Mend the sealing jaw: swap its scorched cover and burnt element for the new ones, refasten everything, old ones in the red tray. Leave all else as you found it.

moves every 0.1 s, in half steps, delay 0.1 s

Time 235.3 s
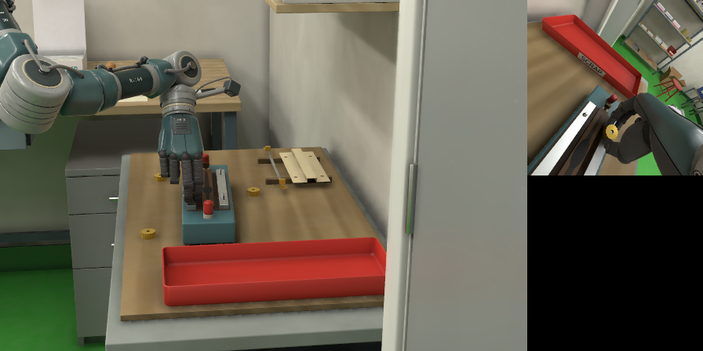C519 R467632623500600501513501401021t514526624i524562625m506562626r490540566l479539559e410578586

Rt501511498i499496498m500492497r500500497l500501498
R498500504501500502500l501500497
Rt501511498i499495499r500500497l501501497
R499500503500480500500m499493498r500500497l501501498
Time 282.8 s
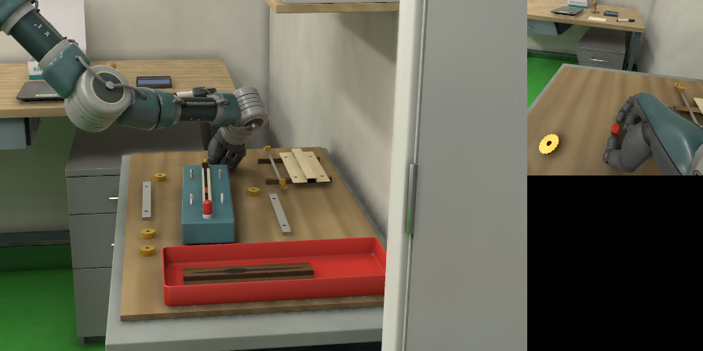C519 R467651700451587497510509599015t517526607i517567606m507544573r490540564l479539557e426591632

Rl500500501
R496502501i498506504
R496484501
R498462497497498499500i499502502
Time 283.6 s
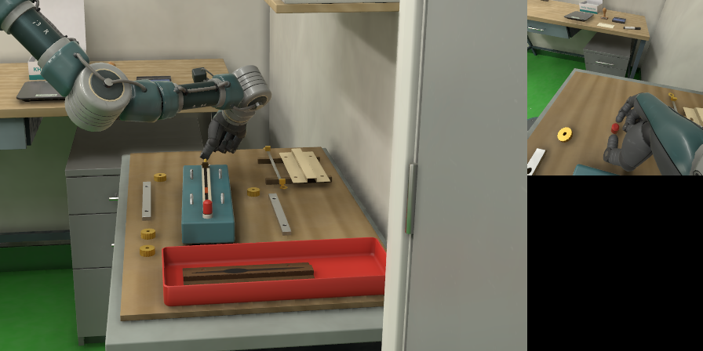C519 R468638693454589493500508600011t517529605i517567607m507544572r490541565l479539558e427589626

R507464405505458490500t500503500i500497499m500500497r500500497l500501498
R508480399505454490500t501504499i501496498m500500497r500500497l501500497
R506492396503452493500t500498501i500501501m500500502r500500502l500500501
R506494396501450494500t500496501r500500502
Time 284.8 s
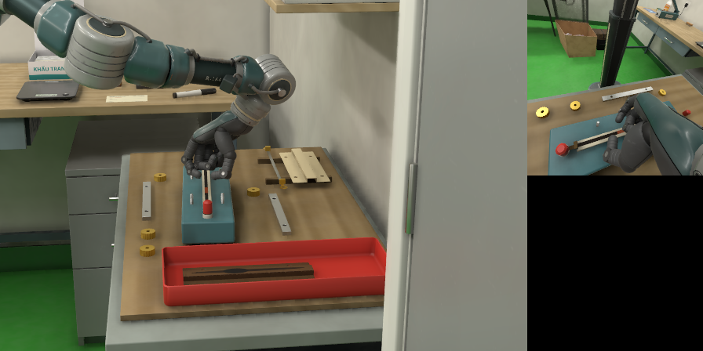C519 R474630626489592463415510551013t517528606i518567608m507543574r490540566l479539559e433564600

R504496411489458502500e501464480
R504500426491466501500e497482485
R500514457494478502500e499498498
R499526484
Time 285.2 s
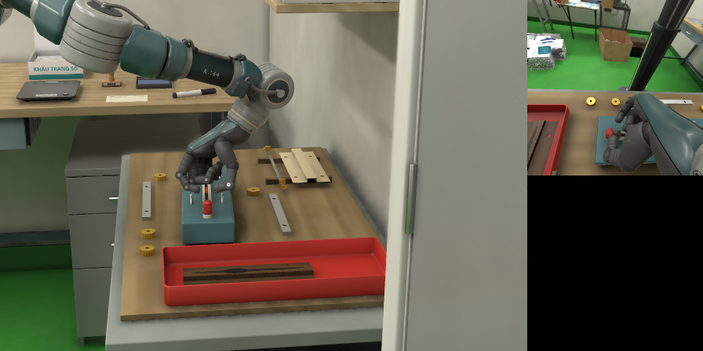C519 R475630607499590456404511525013t517528606i518567608m507543574r490540566l479539559e433557595

R498520501
hold
hold
hold
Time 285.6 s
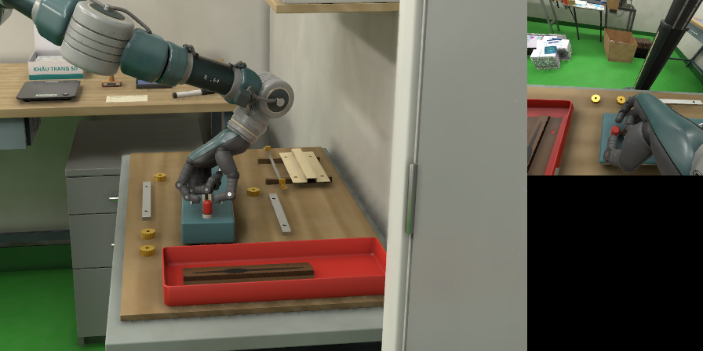C519 R476633607500589455403511523013t517528606i518567608m507543574r490540566l479539559e433558596

hold
R498510501
R498520501
R497522502
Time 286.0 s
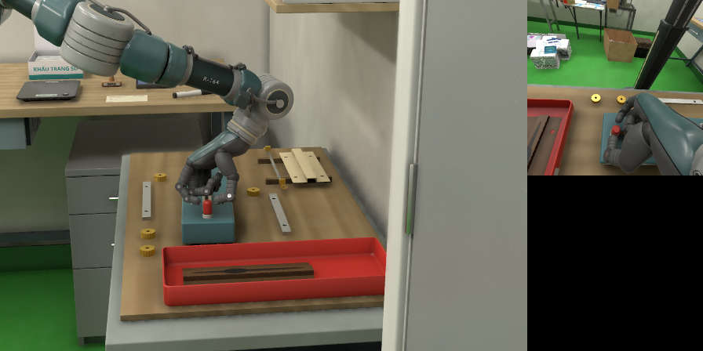C519 R475635606499589455403511523013t517528606i518567608m507543574r490540566l479539559e433558596

R498520504
R497512502
hold
Rt500505500i500495500
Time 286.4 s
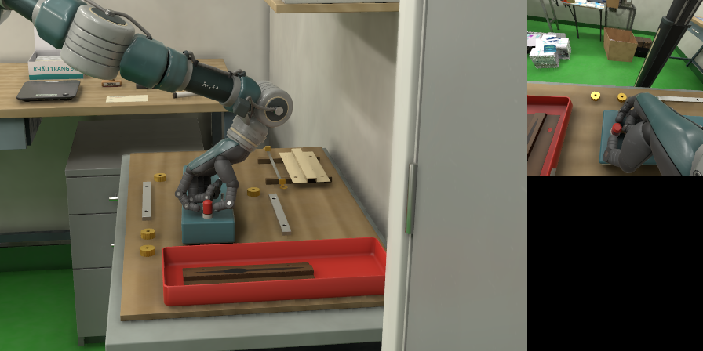C519 R475637607500589455403511523013t517528606i518567608m507543572r490540566l479539559e434560598

R498506501
Ri500495500
Rt500501500i500495500
Rt500497500i501495500
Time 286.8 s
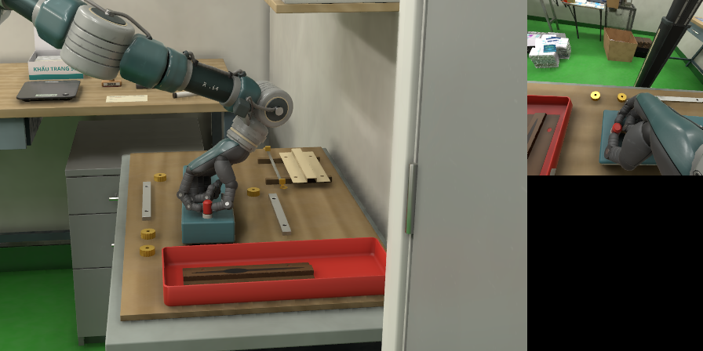C519 R475637607500590456403511523006t517532607i518562608m507543572r490540566l479539559e434560598

Ri501495500
Rt501505498i501495497m500500501
Rt502518492i503485490m500501499r500500498l500500498
Rt503527484i505477481m500500497r500500497
Rt504527482i506475479m500500497l501500497
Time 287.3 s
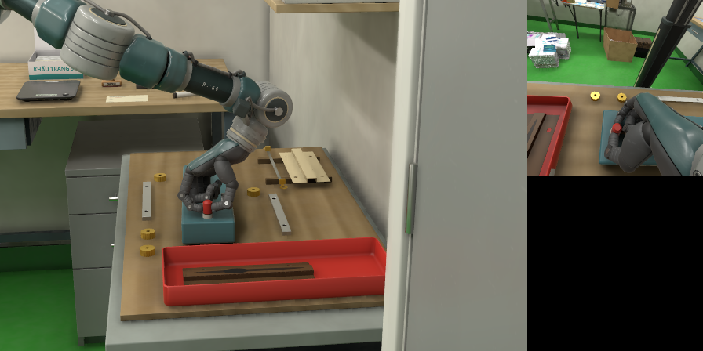C519 R475638607499590456403511523004t517532606i518559608m507543571r490540565l479539559e434560598

R501504502490500499500t504528481i506473478m500500497r500500497
R501504502479500502500m500500497r500500497l501501498
R499506503472500504500m500500497l500500498
R499506503468500506500m500500497r500500497l500500498
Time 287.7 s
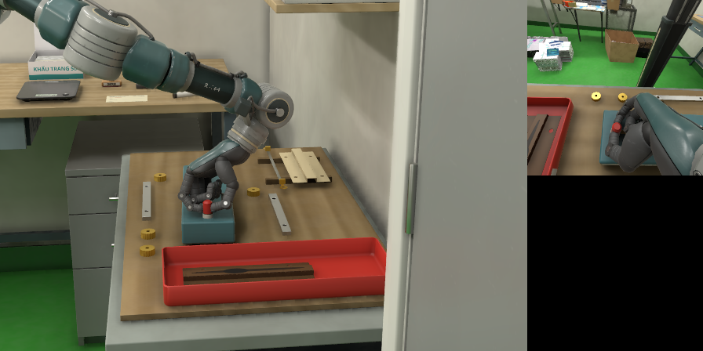C519 R475638607498587450403511522003t518534606i519560608m507544567r491540562l479540556e435561600

R499506503468500506500
R498506501467500505500t504527479m500501498r500501497l500501498
R497508499471500503500
hold
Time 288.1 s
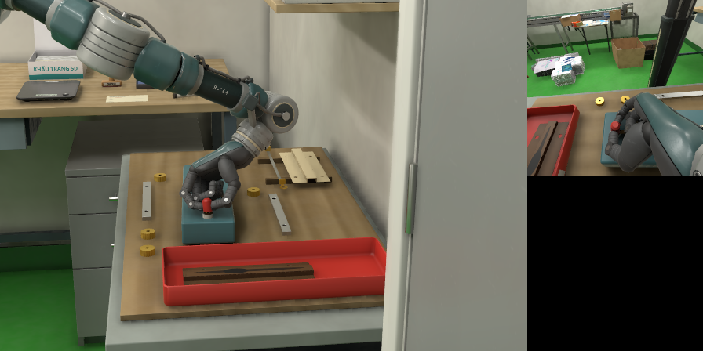C519 R476636607495575435402510519002t519535606i519560609m507544564r491540558l480540552e439563609

Rr499501499l499501500
R496514498
hold
R496506498t502523483i505475480r500501499l499501500
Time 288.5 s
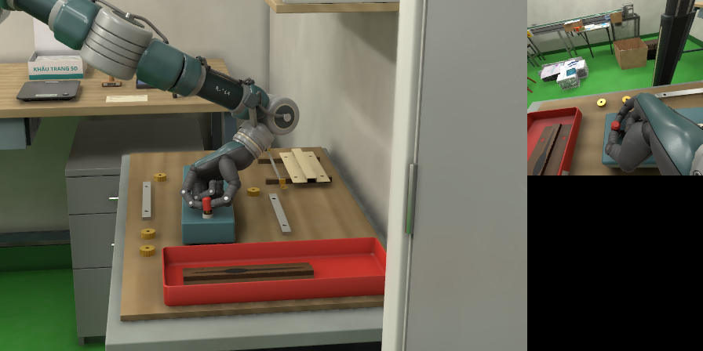C519 R476636607494572431402510519003t519535606i518560609m507545563r490541557l479541550e439563610

R496496498t502519487i505478484m500500499e504494502
R496484498t501515490i504481488r500501498l500501500e508484497
R496474498t501511493i503485491m500500499l500501500e507480493
R494474499t500508495i502488493r500501499e506482494
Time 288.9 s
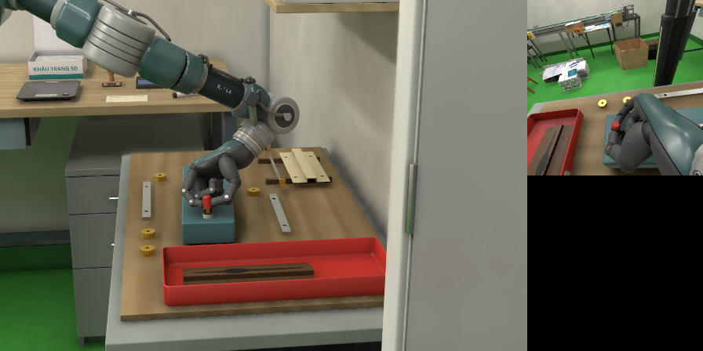C519 R476634606494571430402510518003t519534606i518560609m507545562r490542556l478542550e440561609

Rt500506497i502491495
Rt499502498i501495497
R497498502t500501499i501496498m500500501r500500501l501499501
Rm500499503r500500502l501499502
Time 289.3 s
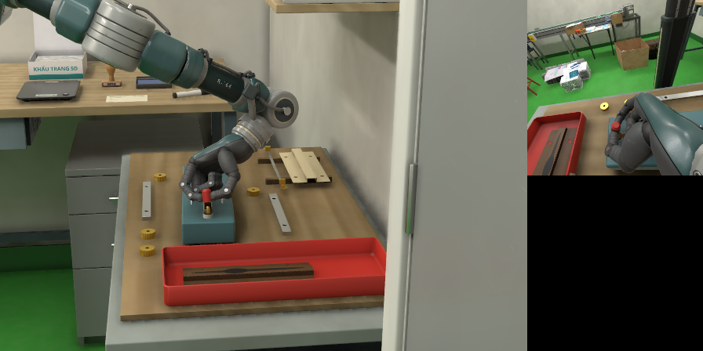C519 R475632606494570429402511519004t518534606i518559609m507545562r490543555l478542550e440559608

Rt500501499r500499502l501499503
R497490509500504500500i500497498m500499503r500499502
R493480522503508498500m500500502r500499502l500499502e505484497
R487480546509516492500m500500502e508472495
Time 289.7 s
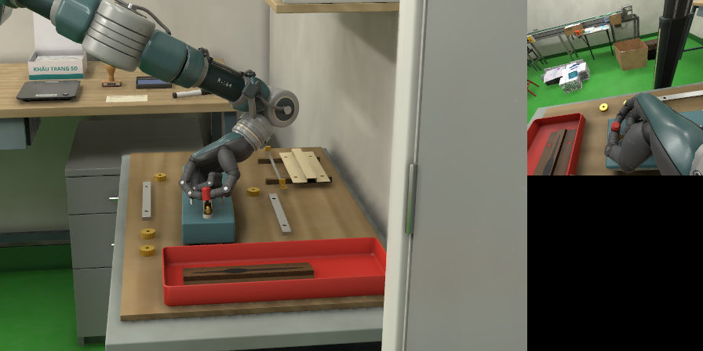C519 R475631607493570429403511521004t518533606i518559608m507544565r490542558l479541553e440559608

R479488574513526487500e511468498
R473498594515534486500e509476503
R470504603516538485500i501496498e502496499
R471504605517540486500t500502499e499506498
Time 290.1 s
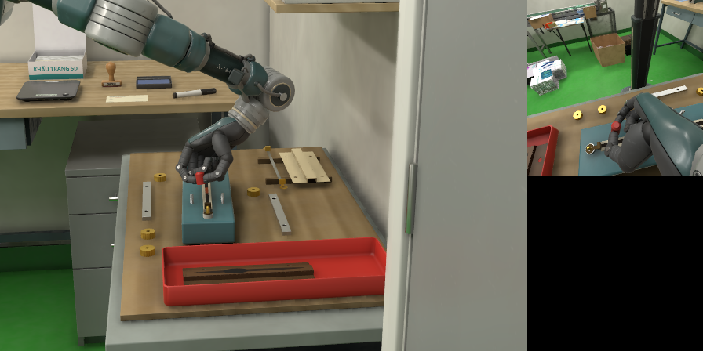C519 R470629623487577437410517540004t518533606i518559608m507544567r490542559l478540554e442552607

R471504605516542487500t500503499i501495498m500500499r500501499l500501499
R470506608515544490500m500500498r499501498
R470506608513544491500t500504498i501494497m500500497l500501498
R471506605512544492500m500501498r500501498
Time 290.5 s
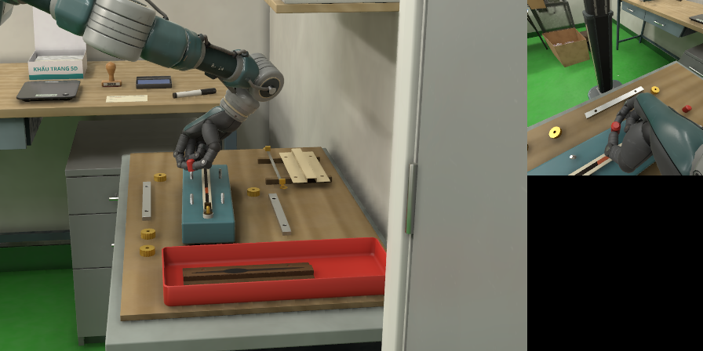C519 R464630646477584452428518567004t518533606i518559608m507544565r490542558l478541553e441554606

R471508605510544493500m500501498
R471512605511546495500
R471518605509546496500
R471526602507544500500
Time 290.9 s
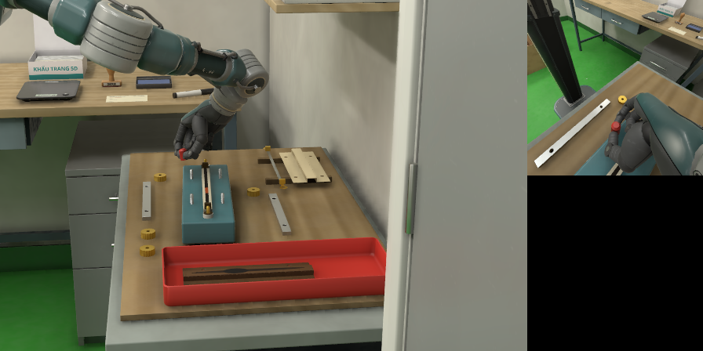C519 R458633668467588467454515587004t518533606i518559608m507545563r490543556l478542551e439559607

R471532602506544501500e495532522
R473536601506544501500e495532525
R472538600505542504500e494534528
R473538597503540505500
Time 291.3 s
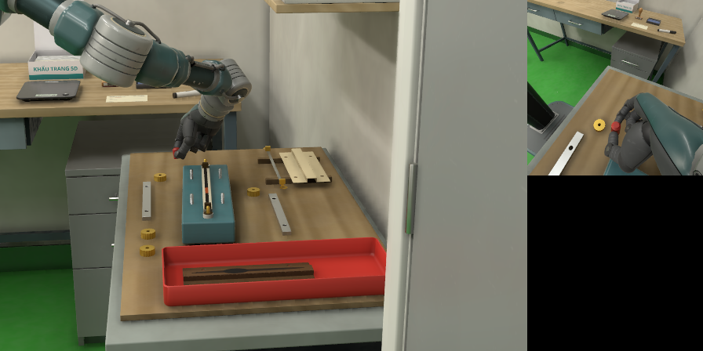C519 R453639690457589482483512598004t518533606i518559608m507545563r490543556l478542551e438566611

R474538589503538505500
R479536571502532503500
R486532548501522502500
R493528526501512502500
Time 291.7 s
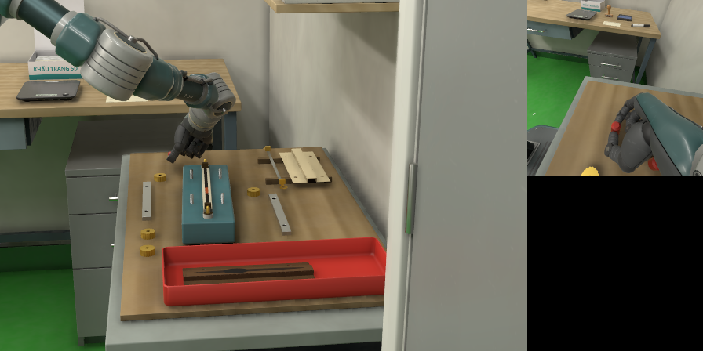C519 R448647707451587495507510599004t518533606i518559608m507545563r490543556l478542551e437573618

R495526510t500503498i501495497
R497520502t500502499i501497498m500500501
Rt499501500i500497499m500499502r500499501l501499501
Rt499501500i500499500m500500501l500500501
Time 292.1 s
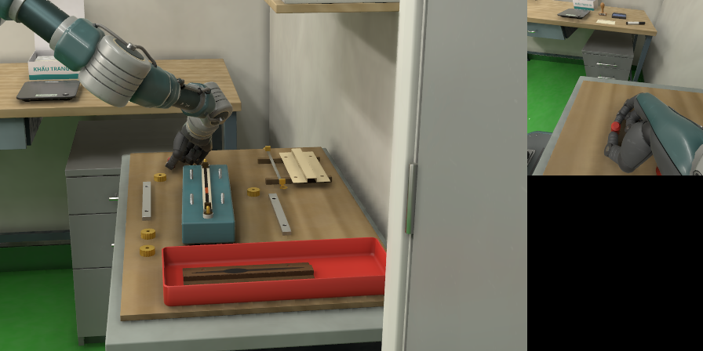C519 R447651709450586497511509599004t519533606i519559607m507545563r490543556l478541551e436576620

Rt500501500i500500501m500500499r500501500l500501500
Rt500499500i500501501r500501499l500501499
Ri500502501
Rt500498500i499503501
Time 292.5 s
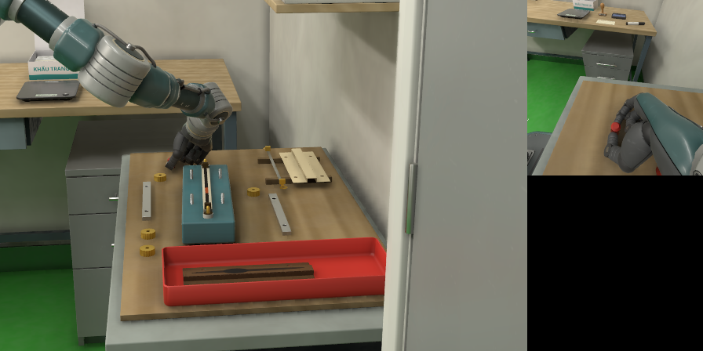C519 R447651709450587497511509599005t519532607i519559607m507545563r490543557l478542551e436576620

Rt500497500i499505501
Rt499493501i498510501m500499504r500498503l500499501
R498506501t498493501i498512502m500498507r500499504l501497503
Rt499498499i498512502m500498508r499499504l501498506
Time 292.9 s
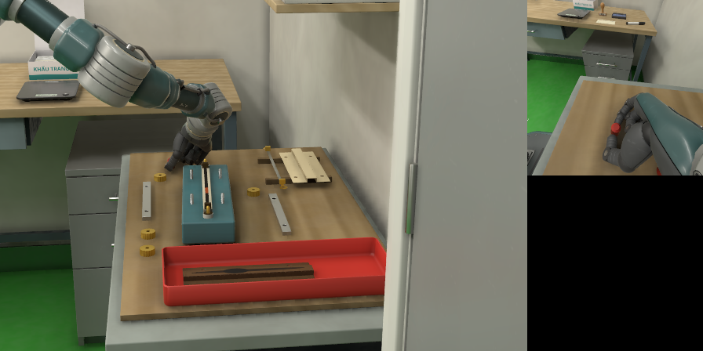C519 R447651709450587497511509599012t518526607i518562606m507544565r490542558l478541552e435577620

Ri498510503m500500506
Rt500502499i498509503m500501504r500500502l500500504
Ri498508504m500501503r500500502l500499502
Rt500501500r500500502l500500502
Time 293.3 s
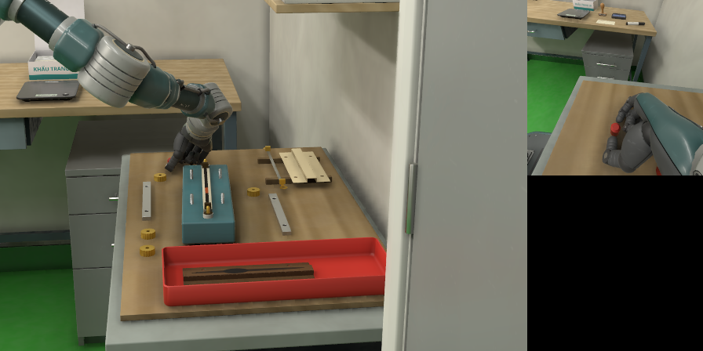C519 R448651709450587498511509599014t517526606i518567605m507544573r490542562l478539558e435577621

Ri498508504r500500502
Ri498508505r500500502
R496494501l501500501
R496470501r500499501e512478492
R502452484493504497500t500503500i500497501r500499502
R510444457490514492500t500502500i501494497r500499501l500500499
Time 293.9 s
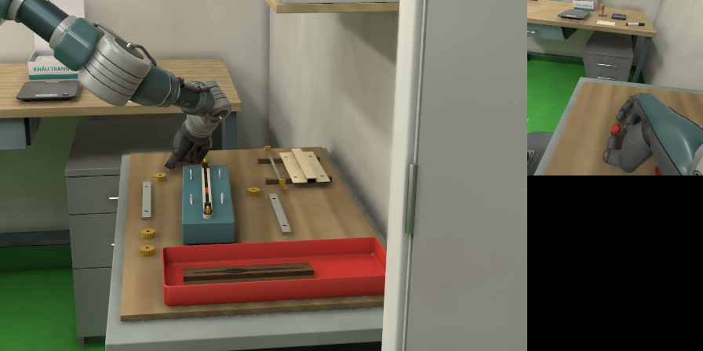C519 R447648709450586497511509599017t518527606i516574610m507544574r490541565l479539560e436575620

R517450427488526489500t500504499i502492496m500500497r500500498l500500497
R522458409486532485500t500501500i501495499m499500500r500499500l500499500
R524466401483536485500t500499500i500498500l500500501
R525468400483538485500t500500499i500497499m500500499r500500499l500501499e469444413
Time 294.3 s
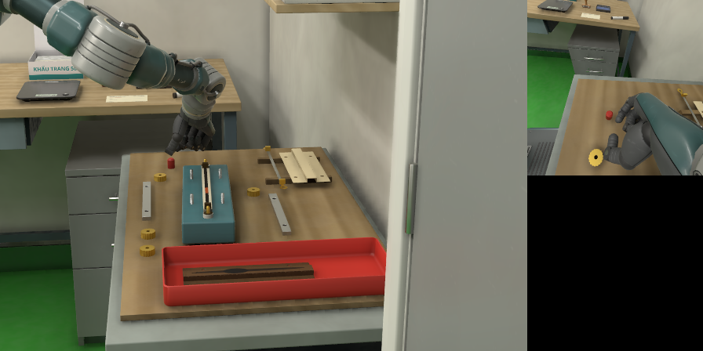C519 R451638696456590497528516595010t518530606i518565607m506544572r490540565l479539558e435564604

R525470400485538484500t500500501i500499500m500500501r500500501l500501501e462446417
R525472400486538483500t500501500i500498500m500500501r500501500l501500500
R526478397487540484500t500500501i500500501r500500501l501499501
R527488396489540483500
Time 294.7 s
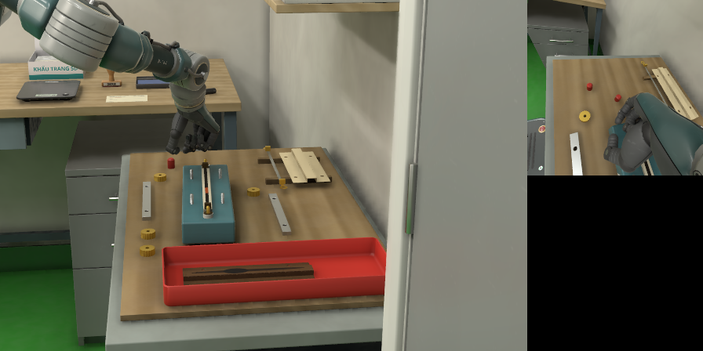C519 R457632674467594498555521581009t517530606i518564607m506543574r490540566l479539559e427553586

R525496395489540483500
R525500395489542483500
R526500397492542484500
R526500397493542483500
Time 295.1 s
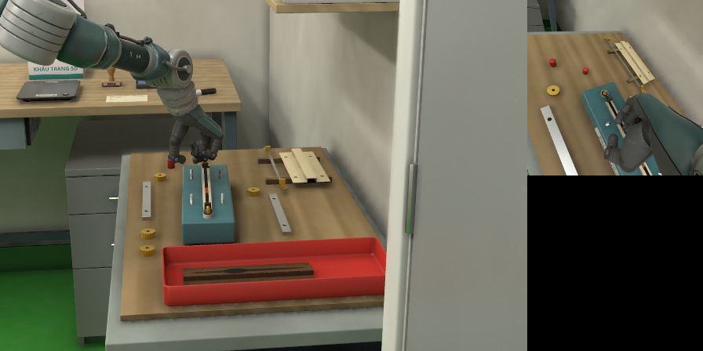C519 R464631652478598499579518559009t517530606i518564608m506543574r490540566l479539559e414548573

R526500394493542483500e446476466
R526500394495542482500
R525500400496540483500
R522500406498538487500
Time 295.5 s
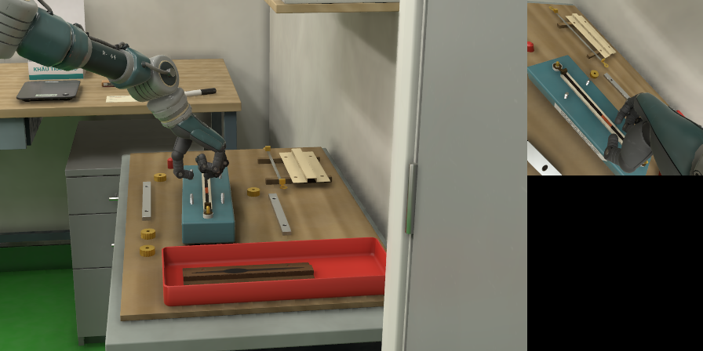C519 R470631629490600500595509531009t517530606i518564608m506543574r490540566l479539559e402544566

R518506426500530488500
R512516456499518491500
R503518483498508497500
R499510496
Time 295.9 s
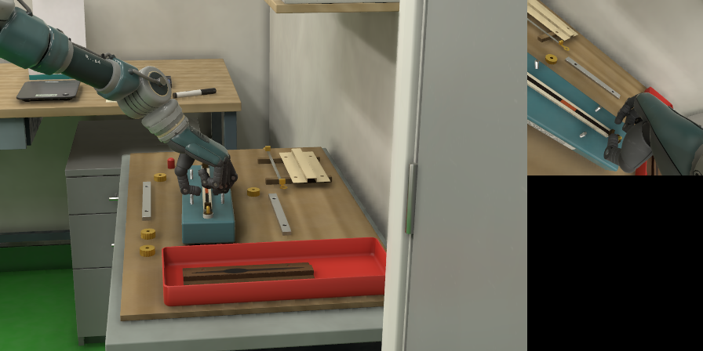C519 R475633613499600501599501510009t517530606i518564608m506543574r490540566l479539559e396543563

R498502501500502500500
hold
hold
hold
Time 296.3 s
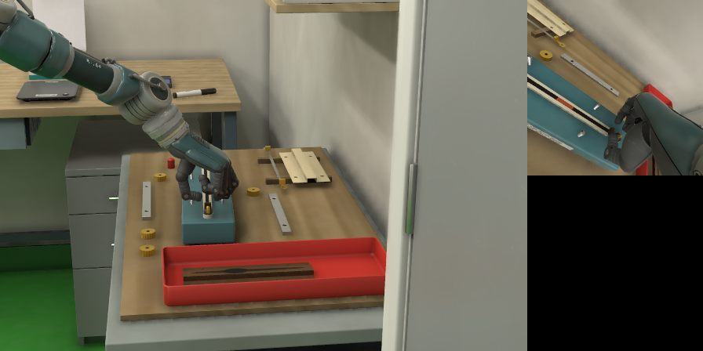C519 R475634612499600501600501508009t517530606i518564608m506543574r490540566l479539559e396544563

Re492510498
Re487518499
Re482522498
Re483522499
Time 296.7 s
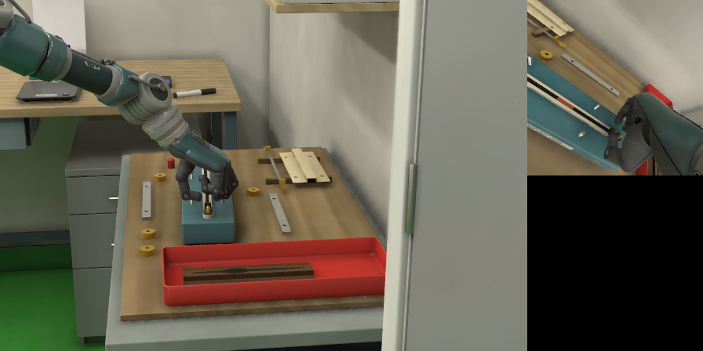C519 R475634612499600501600501508009t517530606i518564608m506543574r490540566l479539559e395546563

Re483522499
Re484524501
Re484524501
Re482526502
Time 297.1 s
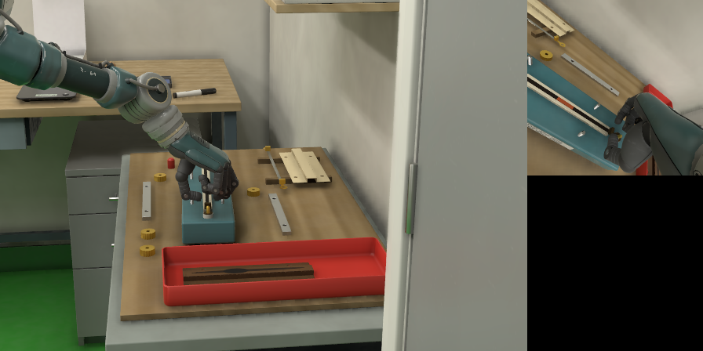C519 R475634612499600501600501508009t517530606i518564608m506543574r490540566l479539559e392550563

Re481530503
Re479532504
R497500502e478536507
Re475540509
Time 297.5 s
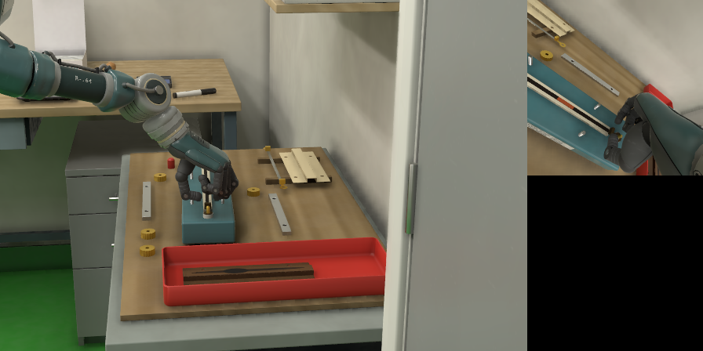C519 R475634612499600501600501508009t517530606i518564608m506543574r490540566l479539559e388557564

Re473548513
Re472554519
Re470558524
Re471560529
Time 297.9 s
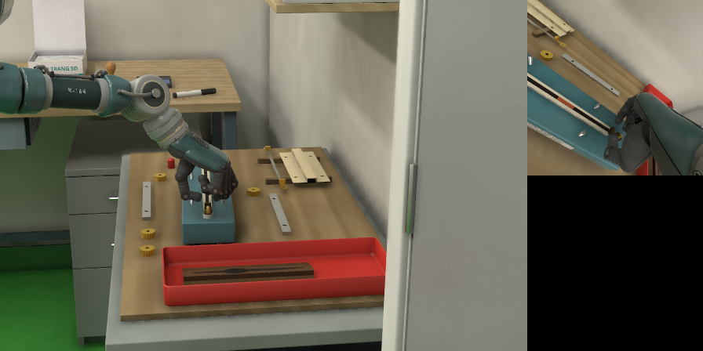C519 R475634613499600501600501509009t517530606i518564608m506543574r490540566l479539559e383567567

Re471566536
R497500502e471570543
Re474572551
Re476570559
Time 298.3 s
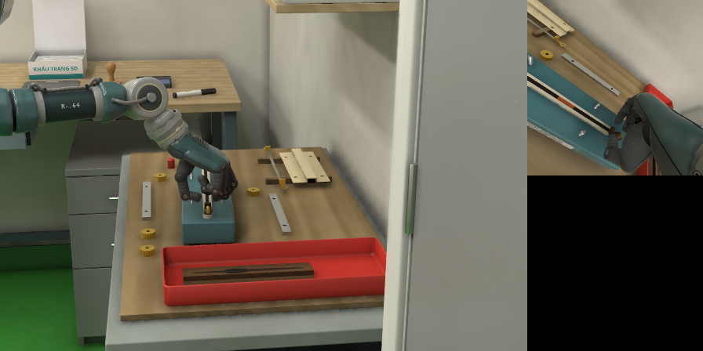C519 R475634612499600501600501509009t517530606i518564608m506543574r490540566l479539559e376581574

Re482568567
Re487566571
R497500502e493550559
Re498524530
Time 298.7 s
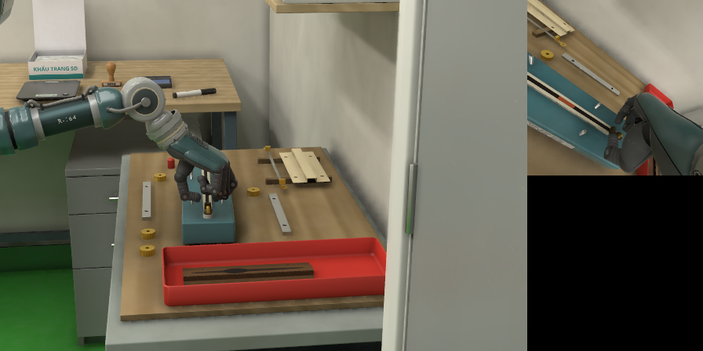C519 R475634612499600501600501508009t517530606i518564608m506543574r490540566l479539559e372595588

hold
R498498501500500500500
hold
hold
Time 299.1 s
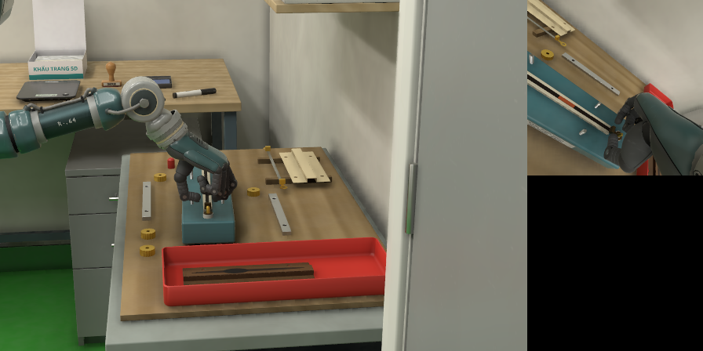C519 R475634612499600501600501509009t517530606i518564608m506543574r490540566l479539559e372599592

R499504503
R502510503499500498500
R502514503
R501516502
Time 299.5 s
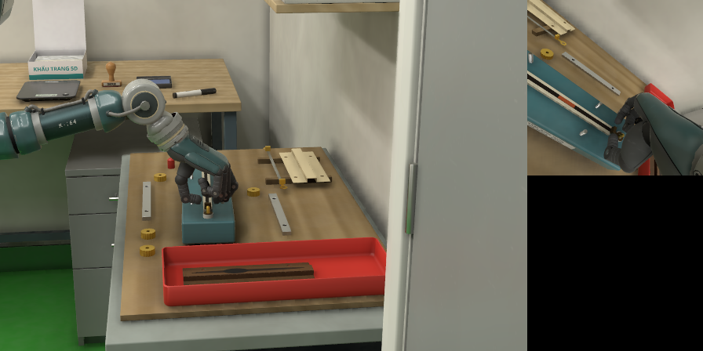C519 R475636613500600500600500509009t517530606i518564608m506543574r490540566l479539559e372599592

R498512501
hold
hold
Rt500501500i500499500
Rt500505500i500495500
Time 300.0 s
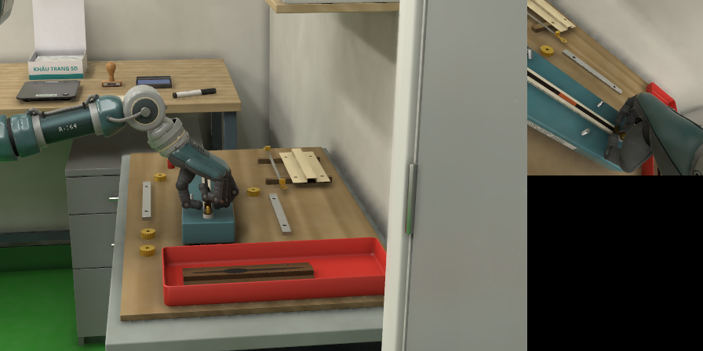C519 R475638613500600500600500509009t517530606i518564608m506543574r490540566l479539559e372599593

hold
Ri501495500
Ri501495500
Rt500498499i500499499
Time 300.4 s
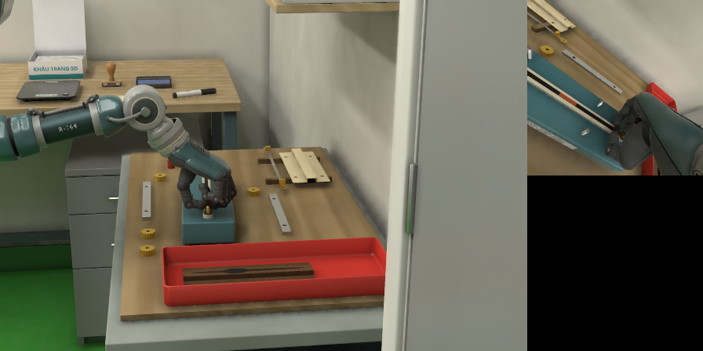C519 R476638613500600500600500509002t517534607i518560608m506543574r490540566l479539559e372599593

Rt501505496i501492495m500500498r500500499l500501499
Rt502512492i503487491m500500497r500500497l500500498
Rt502516491i503485490m500500497l501500497
R498492501m500500497r500500497l501500497
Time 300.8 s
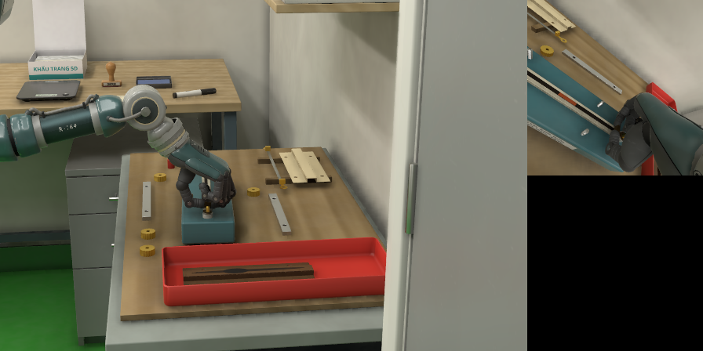C519 R476638613500600500600500509000t518536604i519557607m506544572r490540564l479539558e372599593

R498486501t501514494i503483490m500500497r500500497
R498480501m500500497r500500497l500500498
R498480501m500500497r500500497l500500498
R498476501m500500497l500500498
